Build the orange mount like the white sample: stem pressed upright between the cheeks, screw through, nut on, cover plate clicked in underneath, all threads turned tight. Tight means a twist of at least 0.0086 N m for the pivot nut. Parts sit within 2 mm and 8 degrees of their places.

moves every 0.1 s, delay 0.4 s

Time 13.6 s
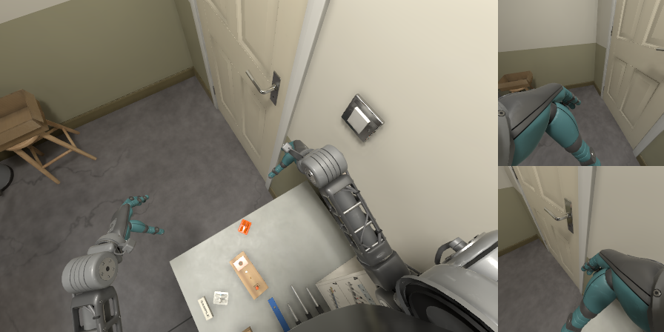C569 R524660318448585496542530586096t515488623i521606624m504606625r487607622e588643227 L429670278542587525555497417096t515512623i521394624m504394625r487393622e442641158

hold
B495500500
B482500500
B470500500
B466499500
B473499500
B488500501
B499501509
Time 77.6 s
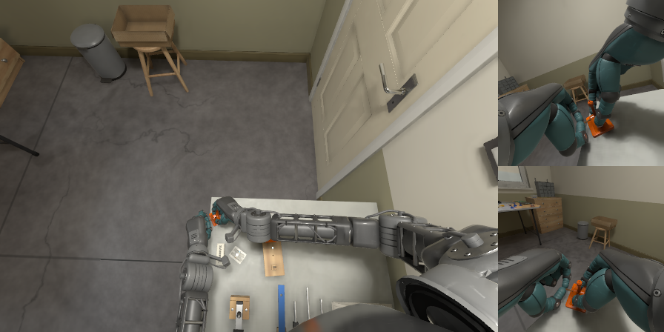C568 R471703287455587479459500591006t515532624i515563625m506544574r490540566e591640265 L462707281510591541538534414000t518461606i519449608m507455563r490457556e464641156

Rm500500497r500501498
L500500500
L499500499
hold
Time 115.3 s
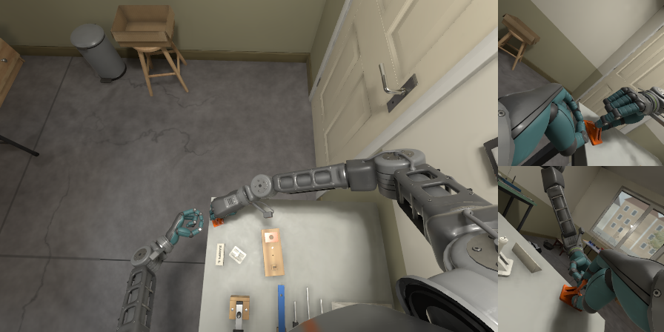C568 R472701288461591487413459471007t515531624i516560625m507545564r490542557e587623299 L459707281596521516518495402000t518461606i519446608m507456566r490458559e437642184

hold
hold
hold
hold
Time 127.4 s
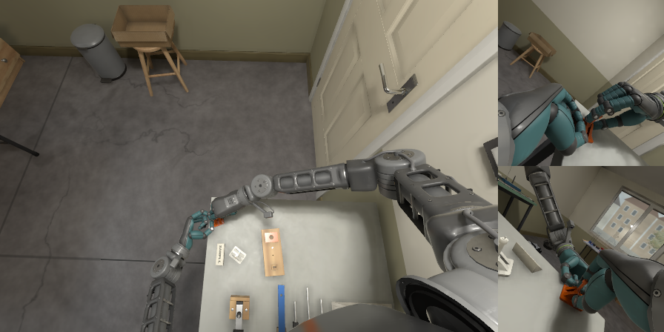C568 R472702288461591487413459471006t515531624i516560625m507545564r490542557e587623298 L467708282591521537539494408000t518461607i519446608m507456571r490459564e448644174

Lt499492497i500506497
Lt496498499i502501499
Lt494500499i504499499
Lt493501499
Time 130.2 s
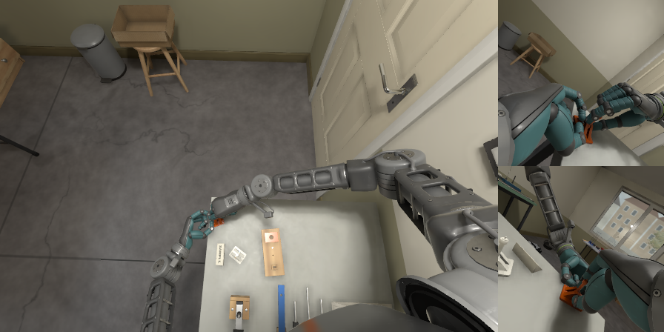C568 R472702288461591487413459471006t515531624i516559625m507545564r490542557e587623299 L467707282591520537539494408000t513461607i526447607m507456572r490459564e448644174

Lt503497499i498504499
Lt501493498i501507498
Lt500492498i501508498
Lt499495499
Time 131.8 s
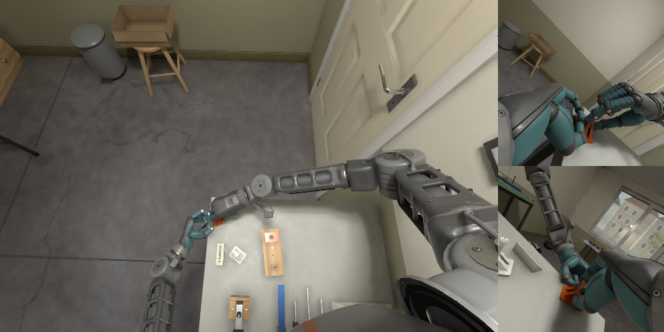C568 R472702288462591487413459471006t515531624i516560625m507545564r490542557e587623299 L467708282591520537539494408000t515461607i523447608m507456572r490459564e448644174

L500502499t502504499i496495501
Lt506504500i493496501
Lt506503501
Lt504499500i497502500
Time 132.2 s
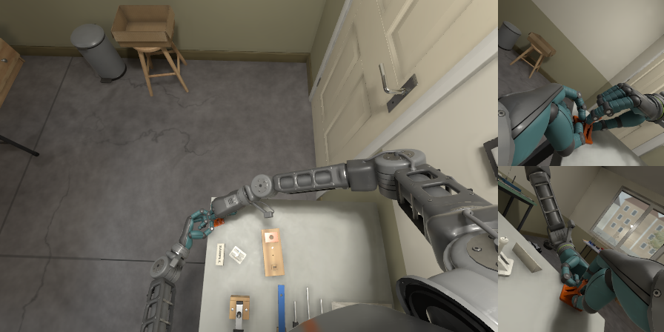C568 R472702288461591487413459471006t515531624i516560625m507545564r490542557e587623298 L467707282591520537539494408000t513461607i526446607m507456572r490459564e448644173

L500500500t502495499i500506499
Lt501492498i501508498
Lt499493498i501507498
hold
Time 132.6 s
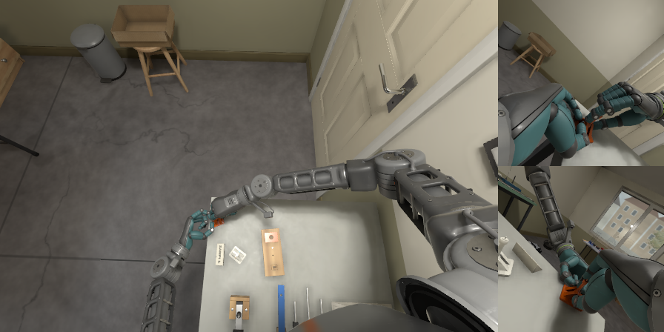C568 R472702288461591487413459471006t515531624i516560625m507545564r490542557e587623298 L467708282591521537538494408001t519465606i519442608m507456572r490459564e448644173

hold
Lt499495498
Lt498494497
hold
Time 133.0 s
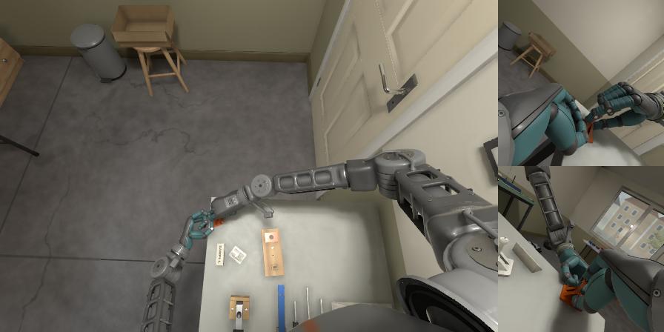C568 R472702288461591487413459471006t515531624i516560625m507545564r490542557e587623299 L467708282591521537539494408000t519461607i519446608m507456572r490459564e448644174

Li502505497
Lt499494497
hold
Lt499500500i501500500
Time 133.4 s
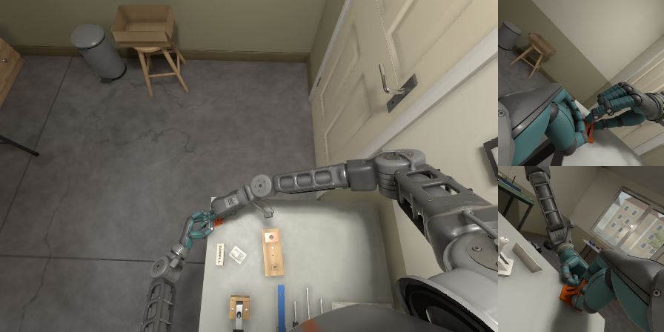C568 R472702288462591487413459471006t515531624i516560625m507545564r490542557e587623298 L467708282591520537539494408000t517461607i519446608m507456572r490459564e448644174

Lt497503500i502498500
Lt497504500i503496500
Lt499504500i501496500
Lt502503500i498497500
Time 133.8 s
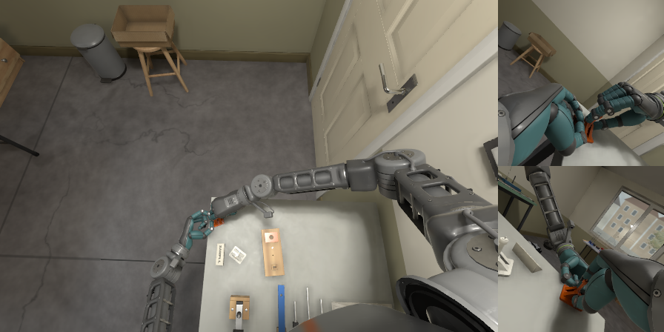C568 R472702288462591487413459471006t515531624i516560625m507545564r490542557e587623298 L467708282591520537539494408000t516461607i521446608m507456572r490459564e448644174

Lt504503500i495498500
Lt505502500
Lt503499500i498501500
Lt501495499i500505499
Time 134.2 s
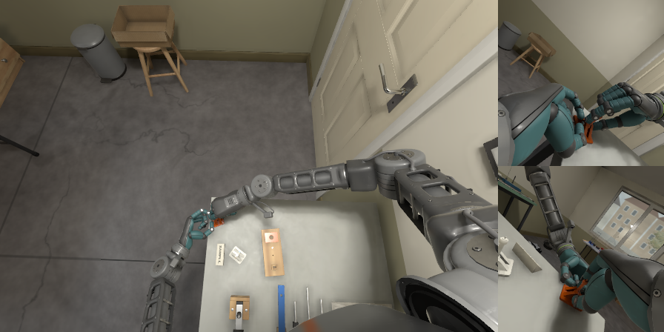C568 R472702288462591487413459471006t515531624i516560625m507545564r490542557e587623298 L467708282591521537539494408000t515464606i523442608m507456572r490459564e448644173

Lt500492498i501508498
Lt500492498i501508498
Lt499495499
hold
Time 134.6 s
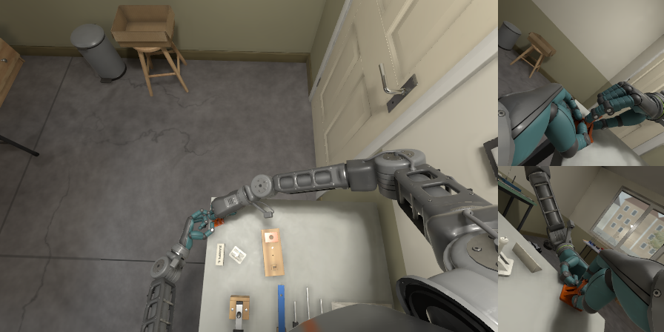C568 R472702288461591487413459471006t515531624i516560625m507545564r490542557e587623298 L467708282591521537539494408000t520464606i519443608m507456572r490459564e448644174

Lt499495498
hold
hold
Lt499495497i501505497
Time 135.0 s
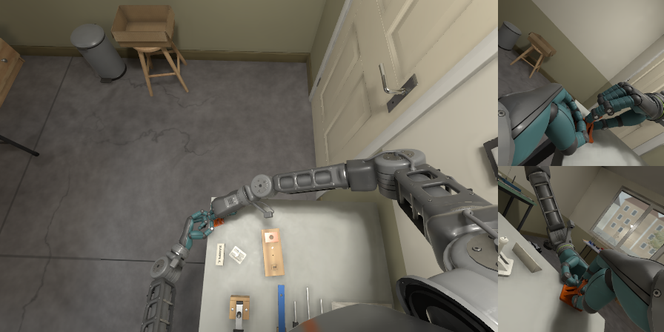C568 R472702288461591487413459471006t515531624i516560625m507545564r490542557e587623299 L467708282591521537539494408000t519461607i519446608m507456572r490459564e448644173

hold
hold
hold
Lt500502500i501498500
Lt499504500i501495500
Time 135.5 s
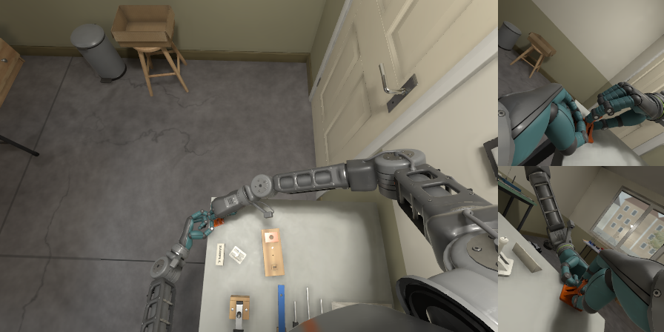C568 R472702288462591487413459471006t515531624i516560625m507545564r490542557e587623298 L467708282591521537539494408000t518461607i519446608m507456572r490459564e448644174

hold
Lt500503500i499497500
Lt502501500i498499500
Lt503501500
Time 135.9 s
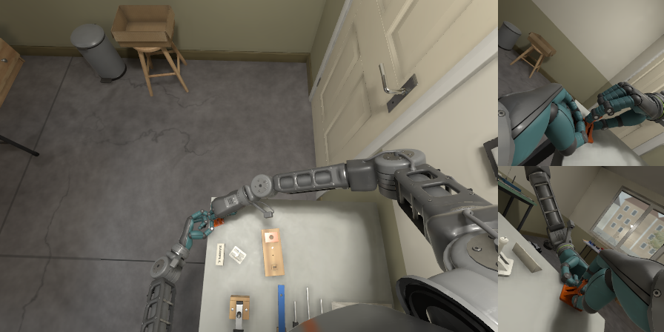C568 R472702288462591487413459471006t515531624i516560625m507545564r490542557e587623298 L467708282591521537539494408000t517461607i519446608m507456572r490459564e448644174

Lt502500500i499501500
Lt501497499i500503499
Lt500493498i501507498
Lt500491498i501508498
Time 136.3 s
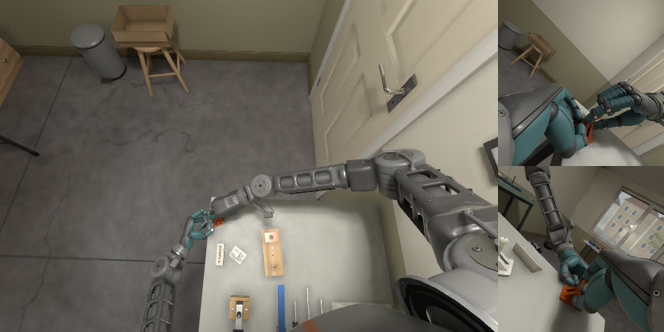C568 R472702288461591487413459471006t515531624i516560625m507545564r490542557e587623298 L468708282591520537539494408002t517465607i519441608m507456572r490459564e448644174

Lt499494499
Lt499495498i501505498
hold
hold
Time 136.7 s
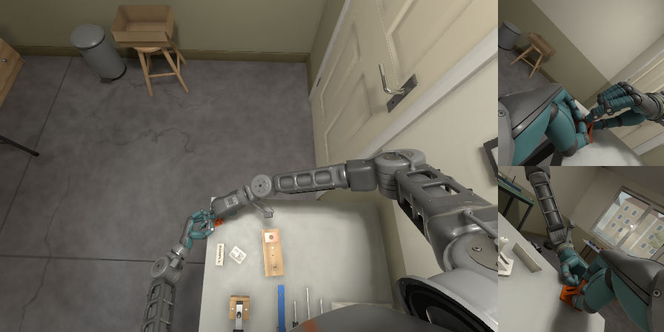C568 R472702288461591487413459471006t515531624i516560625m507545564r490542557e587623298 L467708282591520537539494408000t519462606i519445607m507456572r490459564e448644174

hold
hold
hold
hold
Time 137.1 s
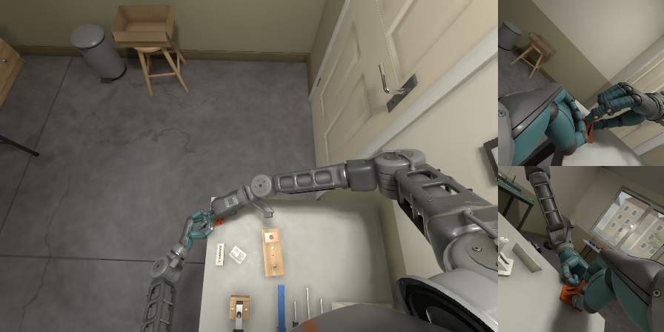C568 R472702288461591487413459471006t515531624i516560625m507545564r490542557e587623298 L467708282591521537539494408000t518461607i519446608m507456572r490459564e448644173

hold
Lt500501500i500499500
Lt500504500i500496500
Li500495500
hold
Lt501502500i499499500
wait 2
Lt500498499i500502499
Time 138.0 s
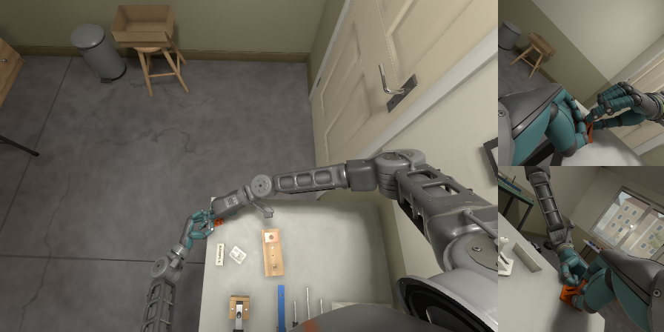C568 R472702288461591487413459471006t515531624i516560625m507545564r490542557e587623298 L468708282591520537538494408000t518464607i519442608m507456572r490459564e448644174

Lt500495499i501505499
Lt500492498i501508498
Lt499493498i501507498
hold
Li501505498
Lt500495498
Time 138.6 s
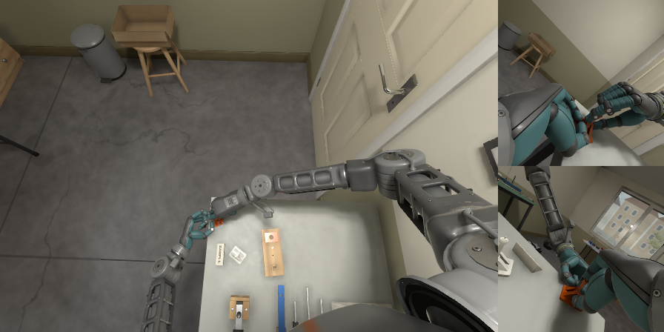C568 R472702288461591487413459471006t515531624i516560625m507545564r490542557e587623298 L467708282591520537539494408000t519462606i519446607m507456572r490459564e448644174

hold
hold
hold
hold
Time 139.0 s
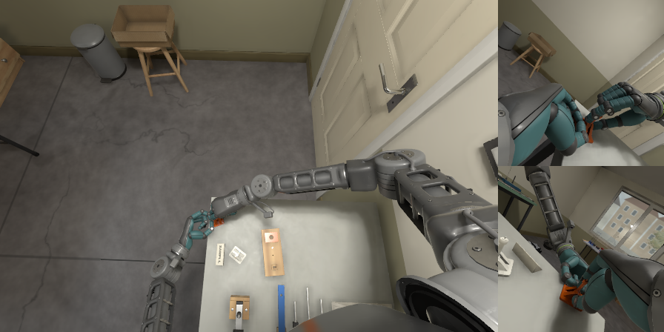C568 R472702288461591487413459471006t515531624i516560625m507545564r490542557e587623298 L467708282591521537539494408000t518461607i519446608m507456572r490459564e448644174

hold
Lt501495498
Lt501498498i500502498
Lt501503499i500497499
Lt501504500i500495500
hold
Lt499502500
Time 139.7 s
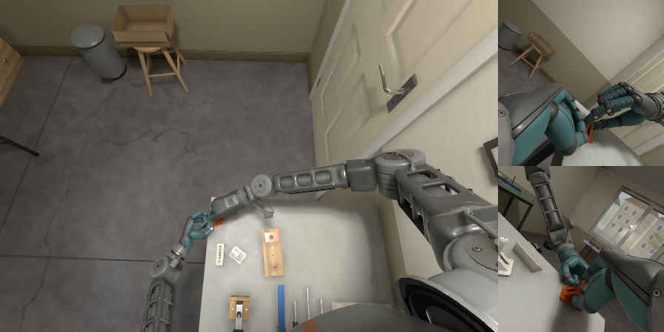C568 R472702288462591487413459471006t515531624i516560625m507545564r490542557e587623298 L467708282591521537539494408000t518461607i519446608m507456572r490459564e448644174

hold
hold
hold
Lm500500501r500501501
